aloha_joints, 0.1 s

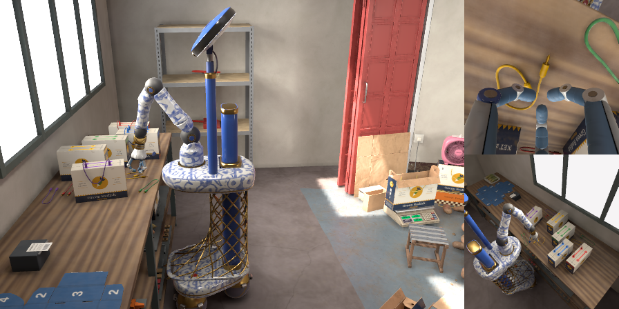R joints -10 27 -31 137 59 22 -152, 389 -82 43, 14 6 -99, 19 98 9, 20, tips 0 -18 133, 16 9 133, -16 9 133. Torso joints 572. Base. Camera -35 2240 1039, -6 -93 -36, -100 7 -1
[-0.169, 0.473, -0.537, 2.395, 1.030, 0.392, -2.651, 0.14, 0.000, -0.018, 0.133, 0.016, 0.009, 0.133, -0.016, 0.009, 0.133, 0.572, 0.000, 0.000, 0.000]

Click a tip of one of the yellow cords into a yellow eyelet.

[-0.176, 0.554, -0.522, 2.363, 1.060, 0.380, -2.613, 0.14, 0.000, -0.018, 0.133, 0.016, 0.009, 0.133, -0.016, 0.009, 0.133, 0.572, 0.000, 0.000, 0.000]
